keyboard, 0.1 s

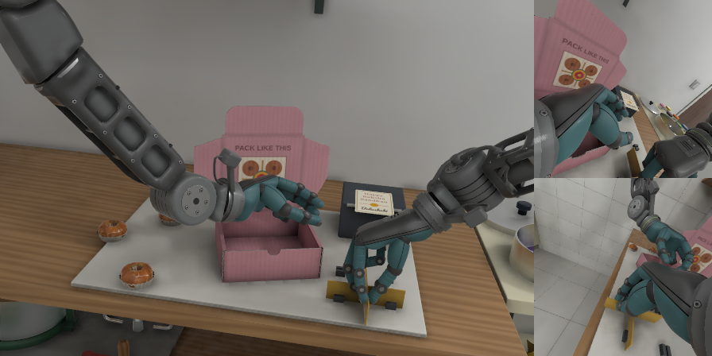R 175 449 673, -15 97 -20, -97 -10 23, 0, tips 15 41 124, 24 52 125, 6 54 125, -10 43 55. L 94 370 772, 92 38 -7, -8 1 -100, 30, tips 15 -25 124, 24 -69 125, 7 -69 125, -10 -41 66. Base. Camera 497, 2 38 93, 100 -5 0

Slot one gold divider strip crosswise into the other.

R> f2 w1
